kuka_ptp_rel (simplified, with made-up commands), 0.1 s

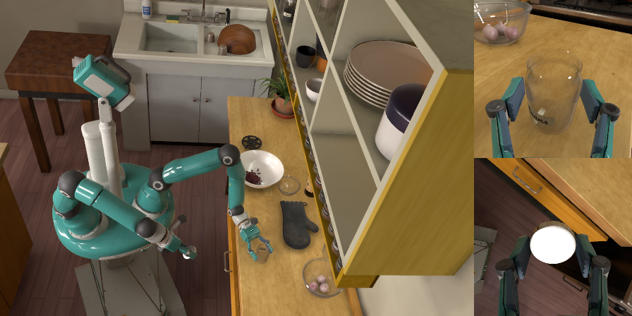R joints -37 33 98 18 32 -89, 456 163 186, 15 61 -78, 91 23 35, 54. L joints 53 35 123 131 66 -3, 505 491 42, 98 9 -19, 9 -100 0, 68. Torso joints 533. Camera 1314 -213 1585, -61 39 -69, 45 89 10

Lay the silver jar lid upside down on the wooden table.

R: PTP_REL {A1 0.10, A2 0.16, A3 -0.28, A4 0.28, A5 0.52, A6 0.01}
R: GRIP(45.2)
L: PTP_REL {A1 0.13, A2 -0.13, A3 0.15, A4 -0.13, A5 0.00, A6 0.02}
L: GRIP(83.6)
